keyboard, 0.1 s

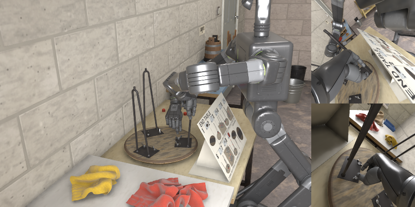R 87 737 1465, 7 99 -7, -31 -4 -95, 3, tips 23 35 123, 15 62 125, 6 44 74, -10 41 66, -22 39 60. L 141 584 1309, 10 99 2, -47 7 -88, 7, tips 15 -31 124, 16 -63 125, 6 -43 74, -10 -40 66, -21 -40 60. Base. Camera 818, -2 37 93, 100 4 0

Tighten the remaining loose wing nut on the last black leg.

R> a1 r3 s2 q6 j1 z4
